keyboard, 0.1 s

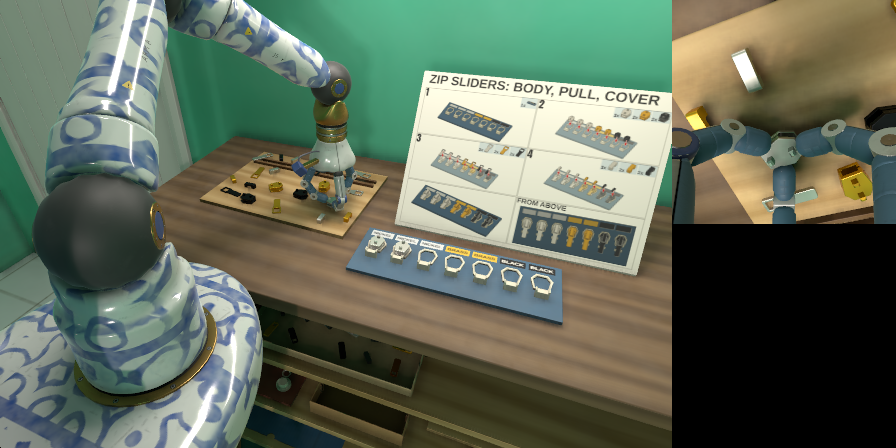R -14 482 776, 0 100 0, -30 0 96, 22, tips 0 -19 132, 16 9 132, -16 10 132. Base. Camera 496, -1 57 82, 100 2 0

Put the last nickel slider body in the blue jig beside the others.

> x15 index 1 0 1
